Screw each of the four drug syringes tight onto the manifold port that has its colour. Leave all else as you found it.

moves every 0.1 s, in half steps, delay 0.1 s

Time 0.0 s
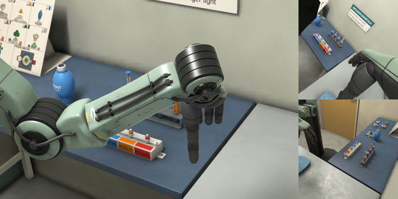C532 R516660466500600500522500598115t519487648i527625649m505626650r484626645e439640451

hold
R500494500
R500480500e500482500
R500464500e500464500
R500458500e500456500
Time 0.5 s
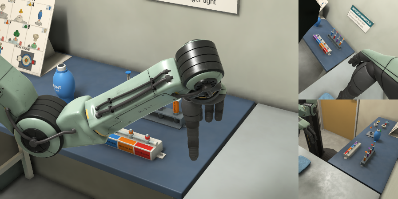C532 R517657466500600500522500598115t519487648i527625649m505626650r484626645e439639451

R497464500e497460500
R499474501e497472500
R500490500
hold
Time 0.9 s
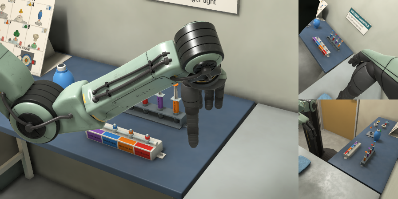C532 R516650466500600500522500598115t519487648i527625649m505626650r484626645e439630451

hold
hold
hold
B503500500
B512500500
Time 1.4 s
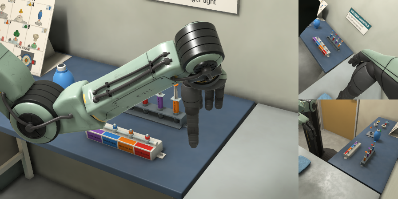C532 R516650466500600500522500598115t519487648i527625649m505626650r484626645e439630451

B526500499
B537500499
B540500499
B534500499
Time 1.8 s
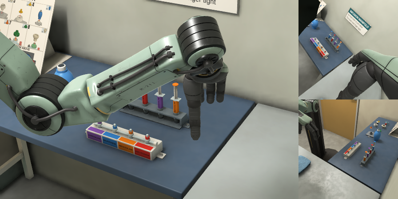C532 R518650475500600501522499598115t519487648i527625649m505626650r484626645e441630461

B522500499
hold
hold
hold
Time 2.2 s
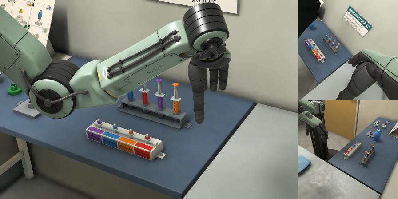C532 R521650487500600499522501598115t519487648i527625649m505626650r484626645e444630471

hold
hold
hold
hold
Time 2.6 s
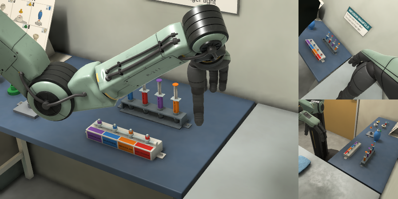C532 R521650485500600500522500598115t519487648i527625649m505626650r484626645e444630471

hold
hold
Ri501500500r500494501
Ri502500500m501500500r500468498
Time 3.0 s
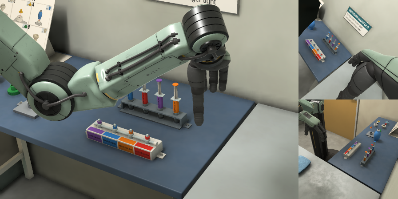C532 R521650485500600500522500598115t519487648i527625649m505626650r484626645e444630471

Ri503500500m502500500r501430472
Rm503500500r503431442
Rr506461442
Rr503490465
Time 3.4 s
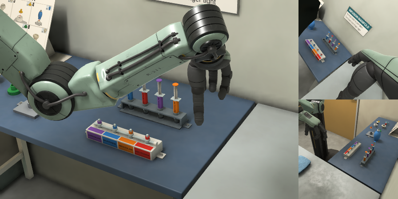C532 R521650485500600500522500598115t519487648i530625649m507626650r484558619e444630471

hold
Rr500500494
R496502504t500503501i500495501m500497500
R487508512503504500500t500506501i500491501m500494500
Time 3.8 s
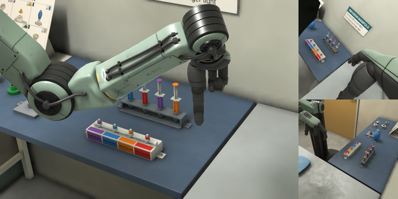C532 R521650485500600500522500598115t519487647i530625649m508626650r487548583e444630471

R472518528506508497500t500509501i500489500m500491500
R454530547510510496500t500510500i500490500m500490500
R440538562513514496500t500510500i500490500m500489500
R433542569513516496500t500511500i500490500m500489500
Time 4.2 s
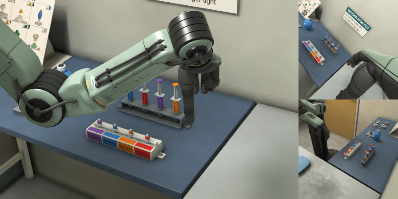C532 R515654492502600504527495596099t520496649i530613650m508617650r487549580e435637473

R430544571514516495500t500511500i500489500m500489500
R430546571514516495500t500511500i501489500m500489500
R430546571514516495500t500511500i501489500m500489500
R431546570514516495500t500511500i500489500m500489500
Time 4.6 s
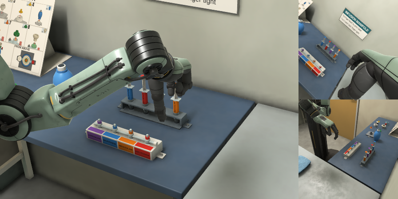C532 R500663508507599514539485591072t520510649i530599650m508603650r487549580e413650480

R431546570514516495500t500510500i500489500m500489500
R433544569515516492500t500509500i500495500m500489500
R442538558512514492500t500508500i500496500m500495500
R458526540509510495500t500503500m500496500
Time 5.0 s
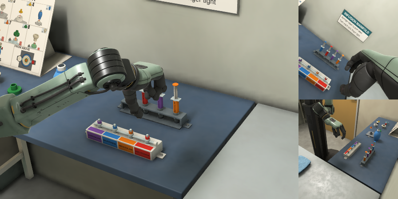C532 R485673524513597523549474583047t520522649i531587650m508589650r487549580e386656485

R476516524506506497500t500503500
R492508509i500498500m500497500
Rt499500500i500499500m500499500
Rt500501500i500500499
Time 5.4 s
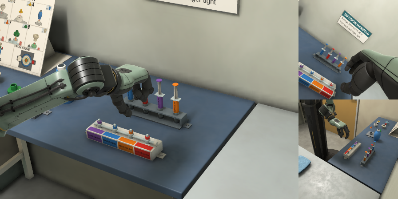C532 R479677530517595526553469579039t520526649i531585650m508585650r487549580e375656485

Ri500501500m500501500
R500500506500498500500
R506500519499494501500
R515502538497490505500
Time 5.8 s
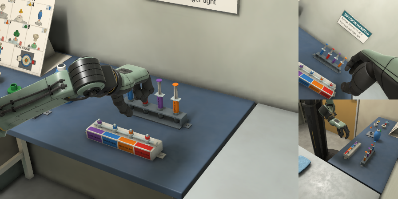C532 R479677530517595526552469580039t519527649i531585650m508585650r487549580e375656485

R524504562494482511500
R530506581492478512500
R533506591491476511500
R534506595489474512500
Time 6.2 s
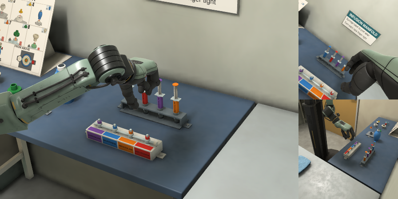C532 R483678543508597523544476587039t519527649i531585650m508585650r487549580e389655487

R532504595489472512500
R532504595489474512500
R534506595488476511500
R532506592490476509500
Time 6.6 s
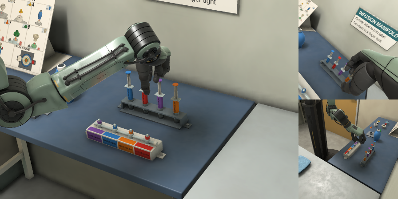C532 R490680564494599514527488596039t519527649i531585650m508585650r487549580e412649497

R527510584493480507500
R521514565494486503500
R512512537496494501500
R505508517500498500500
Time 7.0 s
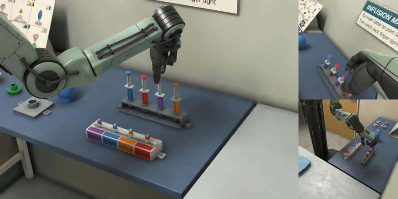C532 R496682581487599505512496599039t519527649i531585650m508585650r487549580e428639510

R503504506
hold
R500500500
hold
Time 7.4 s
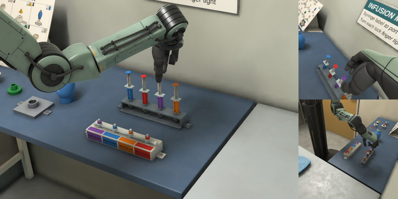C532 R497683584486599505511497599039t519527649i531585650m508585650r487549580e430637512

R499504501497502500500
R500512506493502501500
R501526510489504502500
R502544511486504502500
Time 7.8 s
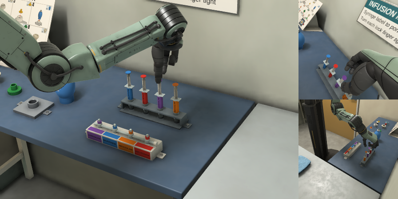C532 R497685584486599503512499599039t519527649i531585650m508585650r487549580e430637512

R501558510489502499500
R500564506494502500500
R500562500
R499556499
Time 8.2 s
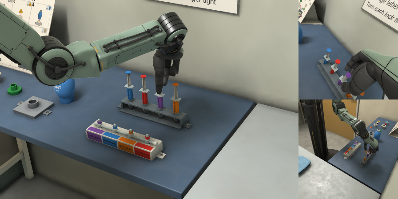C532 R497697586485599495514507599039t519527649i531585650m508585650r487549580e431635516

R499544499t500503500i500497500m500497500
R500528497t500505500i500495500m500495500
R500514497t500505500i500494500m500495500
Rt500505500i500494500m500495500
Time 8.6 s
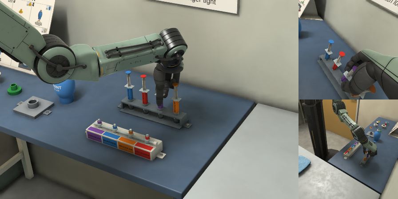C532 R497707586485599495514507599034t520530649i531583650m508583650r487549580e432634516

Rt500504500i500494500m500495500
R500500500t500504500i500494500m500495500
Rt500504500i500494500m500495500
Rt500504500i500494500m500495500
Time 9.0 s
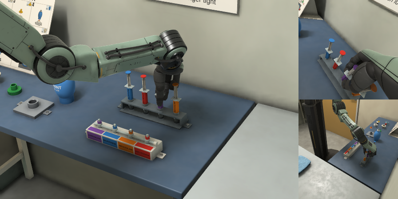C532 R497707585485599495514507599021t520535649i531575650m508576650r487549580e432634516

Rt500505500i500494500m500495500
Rt500505500i500494500m500495500
Rt500502500m500495500
Rt500500499i500499499m500495500
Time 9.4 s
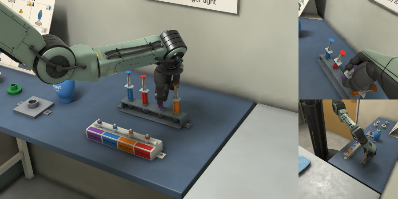C532 R497707585485599495514507599011t520539649i531569651m508570650r487549580e432634516

Rm500495500
Rt500503499i499498499m500497499
Rt501507499i499495499m500499499r500500499
Rt501511498i499494499m500498498r500500496
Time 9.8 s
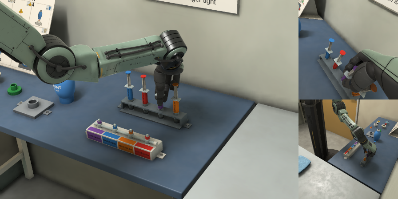C532 R497707585485599495514507599010t519538649i531568650m508566650r487549580e432634516

hold
R500496500i499494498r500500496
R500488500m500496498r500500497
R500476500r500500497
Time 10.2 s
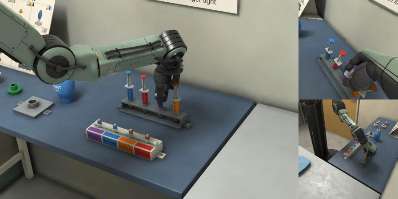C532 R497707585485599495514507599008t519540649i531568651m508567650r487549576e432634516

R500460500r500500497
R497446497r500501497
R492442491500498500500t501510497i498494498r500501497
R483444481500494500500t502511497m499495498r500501497
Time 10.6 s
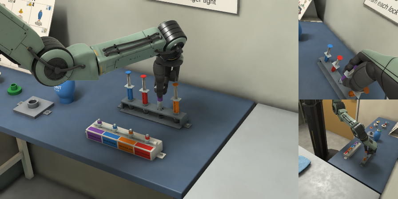C532 R497699585485599495515507599008t519540649i532567650m508566650r487549572e431636515

R468454467500488500500i498493498r500501497
R450466465499482501500t502511497
R430480476500476503500r499501498
R416492490500468503500
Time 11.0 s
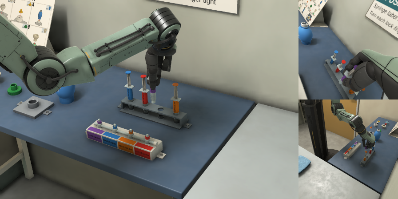C532 R490688579487599494506507600007t519540649i531567651m508566650r487551568e425640511

R407500498499464501500
R405502502499464501500
R407502498500464503500
R414504488500468503500
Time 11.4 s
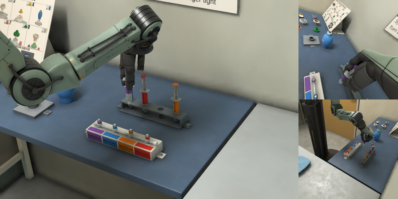C532 R470687578489599491482507598007t519540649i531567651m508566650r486551567e416645509

R431508474499476501500
R449510467499482501500
R469508471500488503500
R485506481
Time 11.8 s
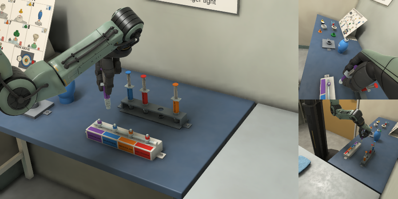C532 R455689572491599489463507593007t519540649i531567651m508566650r486551567e407649505

R495504491
R499502499
hold
hold
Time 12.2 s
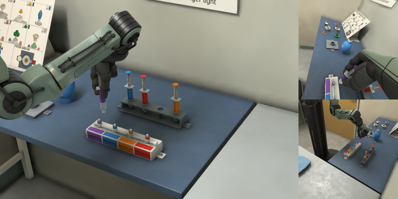C532 R453689570490599488461507592007t519540649i531567651m508566650r486551567e406650504

R496502496
R492504491
R488504484503500500500
R485506481
R485508484
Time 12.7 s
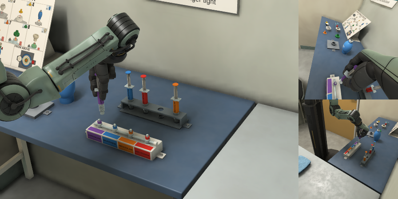C532 R452690568490599489461506592007t519540649i531567651m508566650r486551567e404651502

R491508490
R496510496
R499512499
R500510500
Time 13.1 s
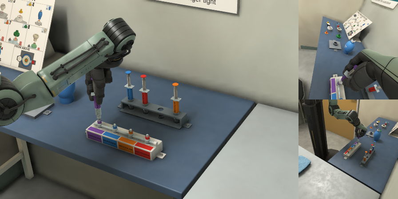C532 R450692565490599490461506592007t519540649i531567651m508566650r486551567e401652500

R500508500
R500506500
R500506500
hold
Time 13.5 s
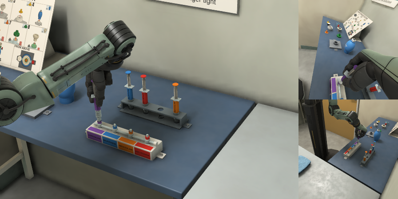C532 R449693565490599490461506592007t519540649i531567651m508566650r486551567e401652500

R500506500500500500500
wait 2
R501506499500520500500
R501506499500542500500
R500506497500564500500
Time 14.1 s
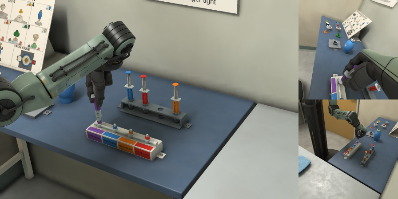C532 R450694565489599491467505594007t519540649i531567651m508565649r486551567e399653499

R502506496497578500500m500498499r500501500
R500506497497580500500
R500506497497574500500
R500506497496570501500
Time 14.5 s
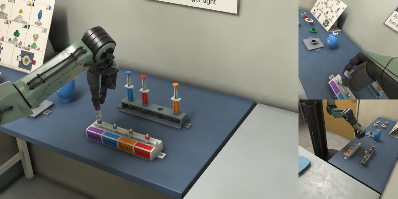C532 R450694565485599496519507598007t519540649i531567651m508565649r486552567e387655491

R500504497494568503500
R500504497497566503500
R500504497497564503500
R499504499497564503500
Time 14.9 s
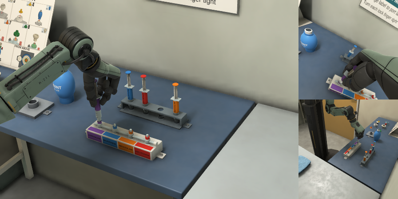C532 R450694565483599502565510575007t519540649i531567651m508565649r486552567e378656486

R499502499496564504500
R499502499497564505500
R499502499498564504500
R499502499498564504500
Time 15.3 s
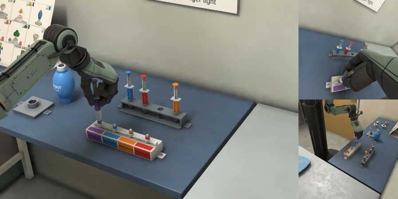C532 R450694564482598508592514536007t519540649i531567651m508566649r486552567e376656484

R499502499498566504500
R499500499500570506500
R499500499500572506500
R497500500500574503500
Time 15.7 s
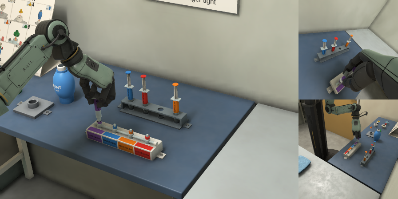C532 R449694564486598516598516486008t519540649i531567651m508566650r486552567e379656487

R497498500500576503500
R497498500500574503500
R497498500500562500500
R499496501500546500500
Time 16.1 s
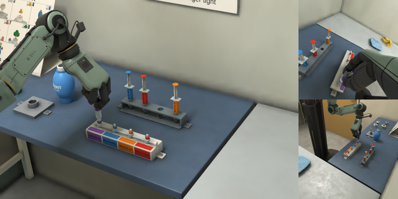C532 R449694564496598522575517436008t518539649i531566651m508566650r486552567e384655496

R500496500500524503500
hold
R501496501
hold
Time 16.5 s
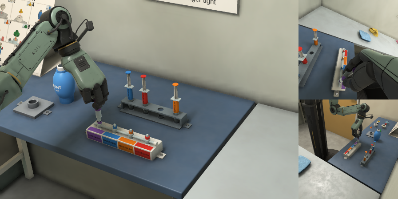C532 R449694564500598522560517422008t518539649i531566651m508566650r486552567e386654500

R501496501501500499500t503508498i499496498m500498499
Rt501502500i500499500m500499500
R501498501503498500500t500499500i500501500m500501500
R501498501
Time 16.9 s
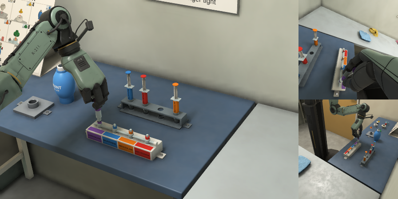C532 R449694564501598522560517422009t518539649i532567651m507567650r486552567e386654500

R501498501503496503500t500499500i500501500m500501500
R501500501503494503500t500499500m500501500
R500500500504488502500t500496500i499504500m500504500
R500500500504476502500t501494499i499509499m500510499r500498504
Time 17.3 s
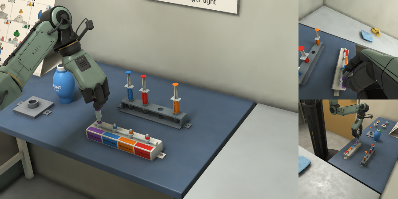C532 R449693564498597524563519425012t518537649i532569651m507569650r486552567e386655500

R501500501503464503500t501492500i500512500m501514499r501497508
R501500501500446500500t502495500i500509500m501510500r501497509
R497500503499432496500t501498500m501504500r500499507
R496500501497428494500t501501500r500499505
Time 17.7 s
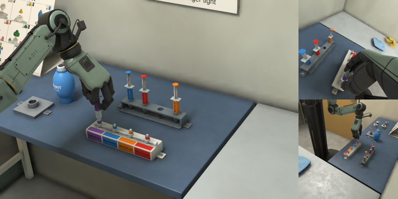C532 R449693565489597522584521450032t519530649i531580651m508582650r487549576e383655495

R497500500499428496500i500500499m500499500r500500503
R500500500500430497500
R500500500500432497500
R501502499501434499500
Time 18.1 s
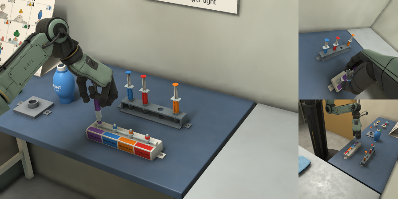C532 R448693565482598513598518501031t519531649i531581650m508581650r487549579e379656487

R503500500503436500500
R501500499501436499500
R500500500500436500500
R501500501500434500500
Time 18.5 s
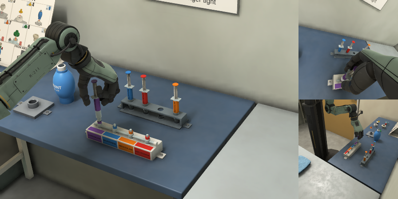C532 R448694564478598503586517549031t519531649i531581650m508581650r487549579e378656485

R503500500500432500500
R503500500500434500500
R501500501500432500500
R501500501500428500500
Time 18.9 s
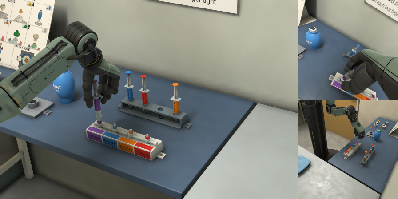C532 R449693564479598492550518585031t519531649i531581650m508581650r487549579e382656489

R501500501500424500500t500502500i500499500m500499500
R503500503500420500500t500506500i500496500m500495500
R501500504500418500500
R500498506499430501500t500505500i500496500m500495500
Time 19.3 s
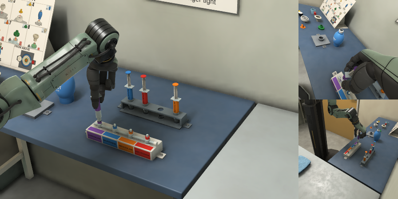C532 R449694564488598482494517598025t519535649i531578650m508578650r487549579e393654496

R498498504499448501500t500505500i500496500m500495500
R497500503500470500500t500505500i500496500m500495500
R499500501500488500500t500505500i500496500m500495500
Rt500505500i500496500m500495500
